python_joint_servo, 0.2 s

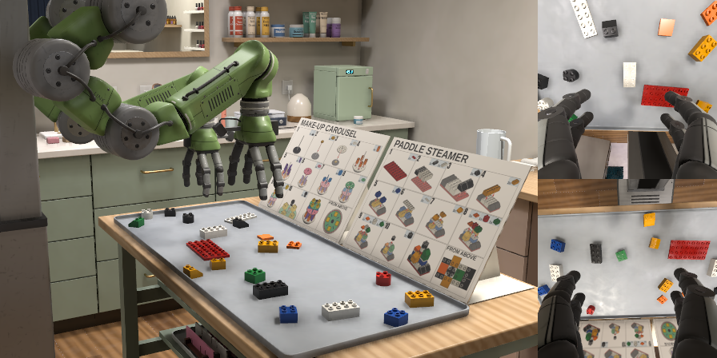R joints -8 -55 91 82 106 164 24, 355 -158 1027, 0 0 -100, 0 100 0, 126, tips 18 -74 147, 18 74 147, -18 74 147, -18 -74 147. L joints -7 -46 78 79 122 145 -140, 373 160 960, -1 0 -100, 1 -100 0, 103, tips 18 60 147, 18 -60 147, -18 -60 147, -18 60 147. Torso joints 791. Base. Camera -285 -1401 1348, 47 86 -21, 88 -48 0
right.servo_j([-0.144, -0.960, 1.594, 1.429, 1.843, 2.865, 0.416])
right.gripper.move(0.126)
right.move_thumb(0.018, -0.074, 0.147)
right.move_index(0.018, 0.074, 0.147)
right.move_middle(-0.018, 0.074, 0.147)
right.move_ring(-0.018, -0.074, 0.147)
left.servo_j([-0.128, -0.800, 1.355, 1.381, 2.130, 2.535, -2.442])
left.gripper.move(0.103)
left.move_thumb(0.018, 0.060, 0.147)
left.move_index(0.018, -0.060, 0.147)
left.move_middle(-0.018, -0.060, 0.147)
left.move_ring(-0.018, 0.060, 0.147)
torso.move(0.791)
base.move(0.000, 0.000, 0.000)

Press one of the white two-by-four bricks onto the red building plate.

left.servo_j([-0.132, -0.657, 1.136, 1.379, 2.255, 2.368, -2.296])
left.gripper.move(0.089)
left.move_thumb(0.018, 0.055, 0.147)
left.move_index(0.018, -0.049, 0.147)
left.move_middle(-0.018, -0.049, 0.147)
left.move_ring(-0.018, 0.049, 0.147)
